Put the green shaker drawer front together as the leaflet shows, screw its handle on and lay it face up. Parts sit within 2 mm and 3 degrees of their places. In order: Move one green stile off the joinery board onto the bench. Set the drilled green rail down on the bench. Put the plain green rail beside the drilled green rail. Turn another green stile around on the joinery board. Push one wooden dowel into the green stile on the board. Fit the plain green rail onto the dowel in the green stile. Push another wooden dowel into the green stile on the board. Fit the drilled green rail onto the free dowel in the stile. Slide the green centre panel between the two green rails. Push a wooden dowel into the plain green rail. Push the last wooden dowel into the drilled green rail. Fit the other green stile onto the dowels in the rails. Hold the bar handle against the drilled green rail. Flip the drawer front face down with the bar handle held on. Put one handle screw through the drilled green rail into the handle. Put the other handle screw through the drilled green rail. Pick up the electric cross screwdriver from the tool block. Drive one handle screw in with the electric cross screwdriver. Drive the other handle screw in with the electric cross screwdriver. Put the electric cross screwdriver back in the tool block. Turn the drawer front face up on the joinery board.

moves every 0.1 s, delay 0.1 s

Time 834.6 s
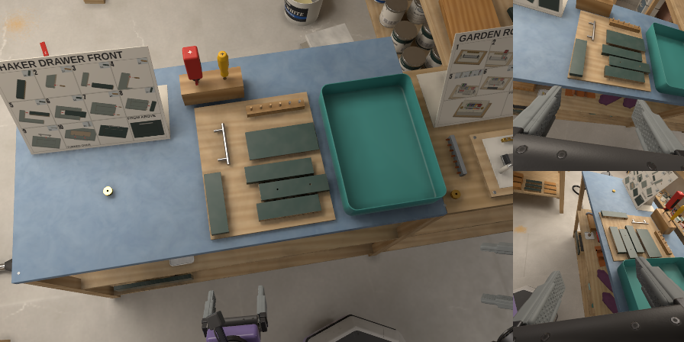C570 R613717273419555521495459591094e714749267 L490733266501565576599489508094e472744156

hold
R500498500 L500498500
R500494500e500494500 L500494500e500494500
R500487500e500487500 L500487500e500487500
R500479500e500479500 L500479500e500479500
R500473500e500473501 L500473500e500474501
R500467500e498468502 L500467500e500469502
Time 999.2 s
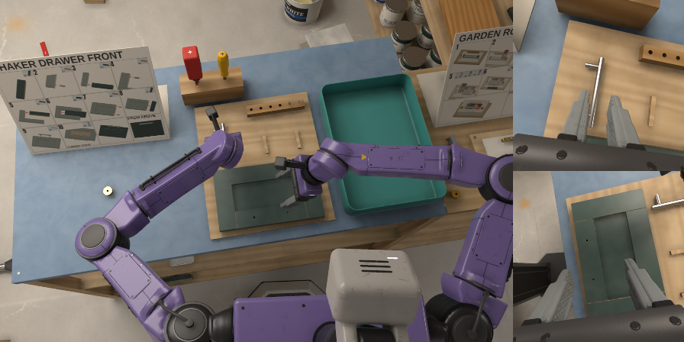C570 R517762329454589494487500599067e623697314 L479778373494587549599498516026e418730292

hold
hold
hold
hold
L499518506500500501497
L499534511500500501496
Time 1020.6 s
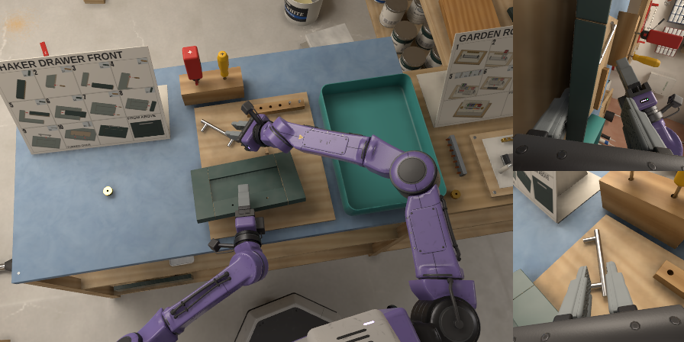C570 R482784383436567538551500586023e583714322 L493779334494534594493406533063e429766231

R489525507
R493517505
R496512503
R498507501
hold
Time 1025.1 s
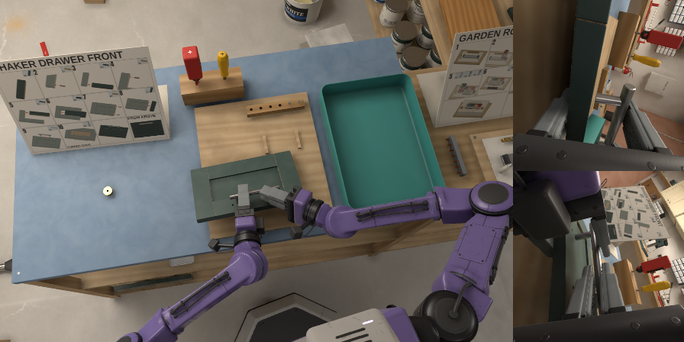C570 R504771332414526544492408538011e629725309 L493779334495534594493406533063e429766231

hold
hold
R494499499
R489499498
R488500497
R491501497
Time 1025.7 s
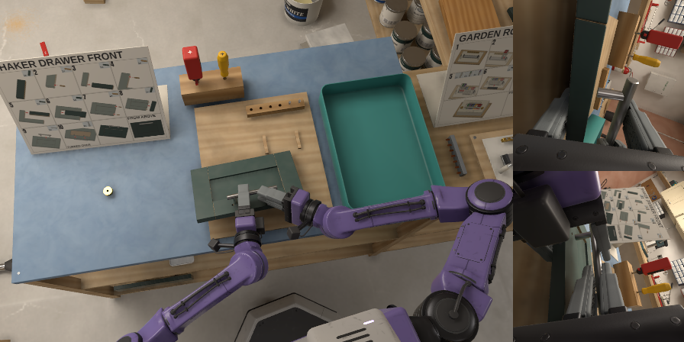C570 R502771332414526544492408538011e627725310 L493779334494534594493406533063e429766231

hold
R499500499
hold
L500499500500500500494
hold
hold
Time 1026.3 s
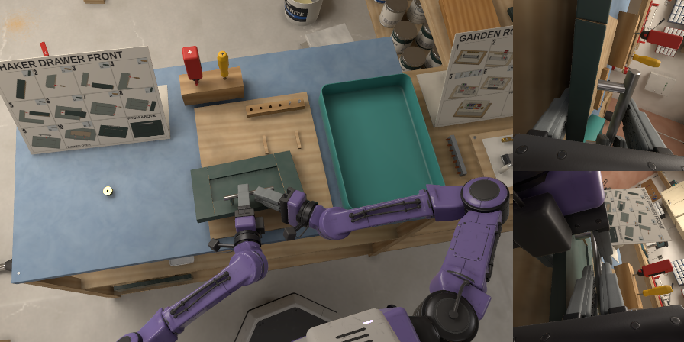C570 R501772332414526544492408538011e626726311 L493779334495534594493406533061e429766231

hold
L500500499500500500460
L500500499500500500460
L500500499499500500460
L500500499499500500460
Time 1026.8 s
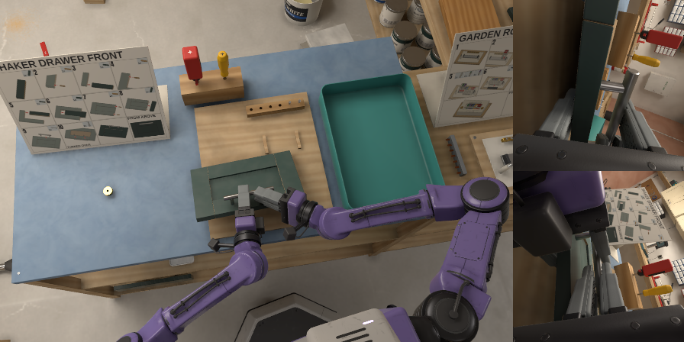C570 R501772332414526544492408538011e626726311 L493779334494534594493406533055e429766231

L500500499499500499460
hold
hold
hold
hold
hold
hold
L500500500
hold
hold
L500500500500500500500
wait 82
R500499500501500500513
hold
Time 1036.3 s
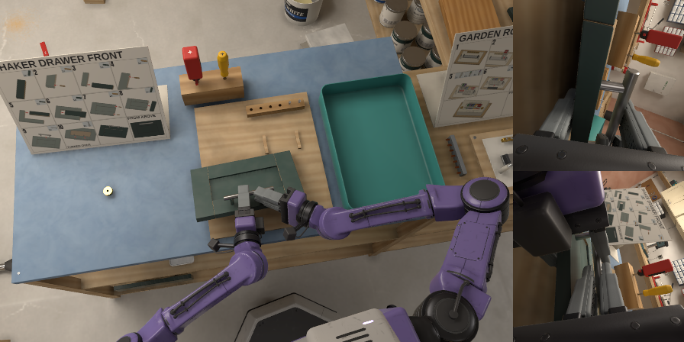C570 R501772332414526544492408538020e626726311 L493779334495533594493406533055e429766231

hold
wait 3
R503499498
R511496494
R519489494500501500500
R523474503499501500500
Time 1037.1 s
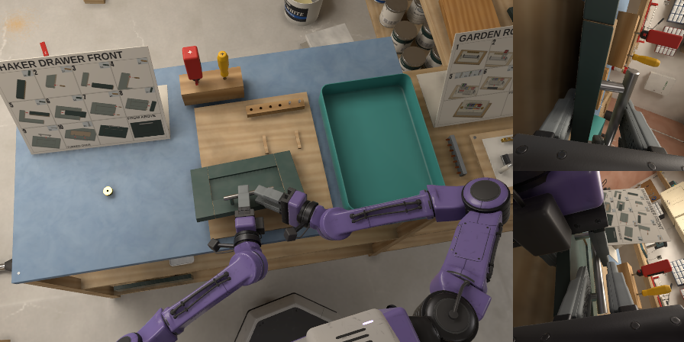C570 R503771331414525544492408538024e629725309 L493779334495533594493406533055e429766231

R523463516494505501500
R525464530483513503500
R528474539471523505500 L499497502497500499500
R533485544461531507500 L498490509489500497500
R536492547455536508500 L496482517480500495500
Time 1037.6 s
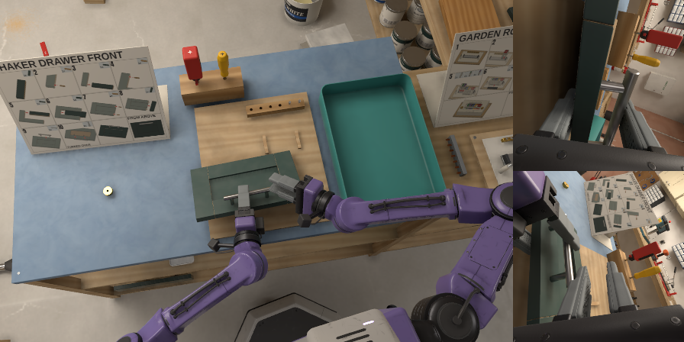C570 R513759340421532552503417556024e637715304 L493779334495534594493406534055e429765233

R538496547453539508500 L495476523473500494500
R539498546452540508500e502484498 L494475526471500494500
R540499542454539508500 L494475527469500493500
R542501540457539508500 L491474526469501494500
R547504538462538508500 L485469521468503495500
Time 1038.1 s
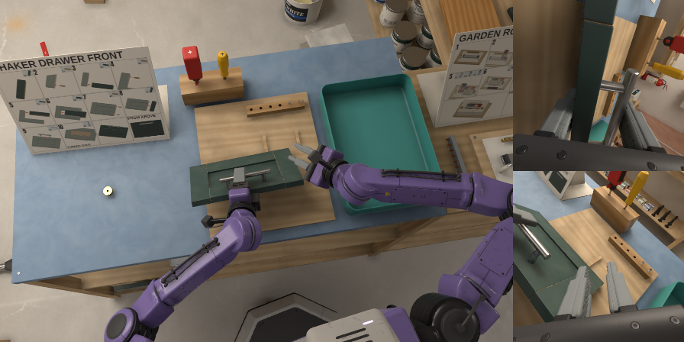C570 R528757357444559558546464581024e638709303 L491771343498564577487423563055e430755247

R552508537469538506497 L480464514468507497500e505453539
R559512535477537504497 L476461507470513501500
R565516533484537501500 L477462502475521503500
R571519532489537500500 L480469498479530506500
R574522531492536498500 L483477497482538507500
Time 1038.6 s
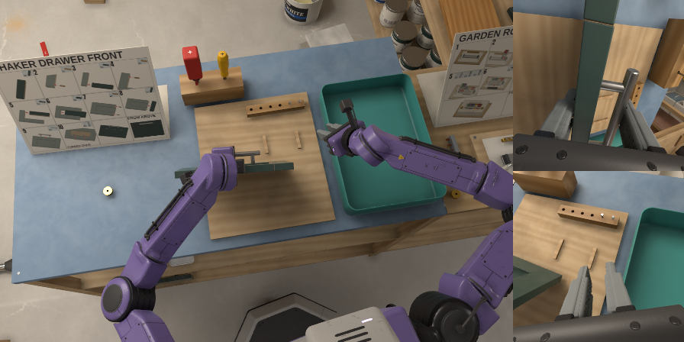C570 R553762374470580553588502548021e641708301 L482758349508593537502463593055e432732265

R576523531494536497500 L488484497486543509500
R576524530494536497497 L493489497490546509500
R576524530494536497500 L499492497494547510500
R569521526495533497500 L503495497496548509500
R547514517497522498500 L507497496498549509500
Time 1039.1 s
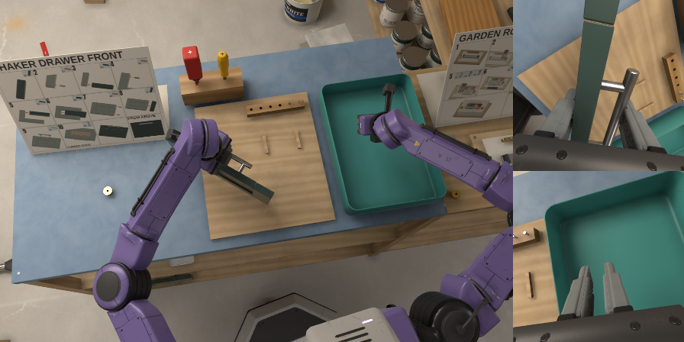C570 R580770385497585552600502503018e642709299 L478753348511598514556483581055e434720269

L507498495498549508500
R507502502500503499500 L507498494499549509500
R501499499500501499500 L506498493498549509500e510486506
R500499499 L505498492499549509500
L505499492498550508500
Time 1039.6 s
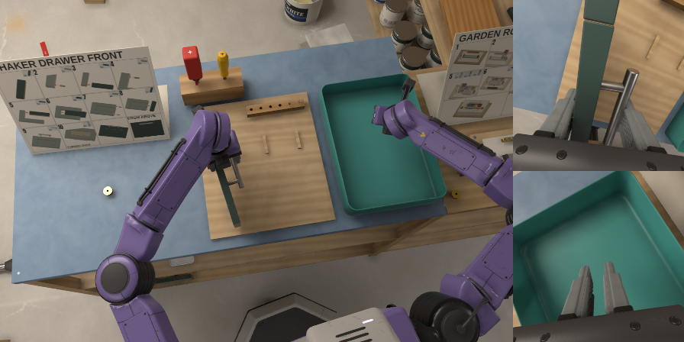C570 R592774389508587549599500483018e641709300 L481753346504600505597495523055e438712271

L504499492498550508500
L503500492498549509500
L503500492500548510500
L505502492502547511500
L508506494504546512500
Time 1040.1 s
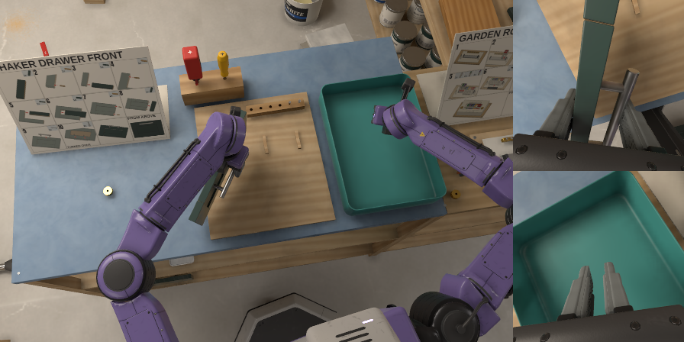C570 R592774389508587549599500483018e641709300 L483754343494600503588507453055e439707272

L512509496507544514500
L516514498510541514500
L519518500512535514500
L521523500515527513500e498510500
L522527501517519512500e501515502
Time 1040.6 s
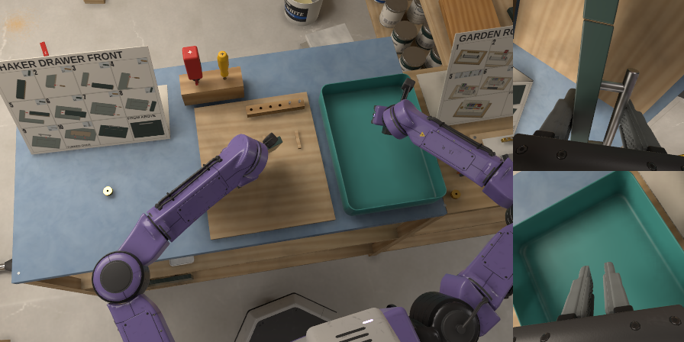C570 R592774389508587549599500483018e641709300 L488760342482595524536529411055e437706271

L522530500520513510500
L520529498520508509500
L515526493519504507500
L510521488519502505500
L506520484520501504500
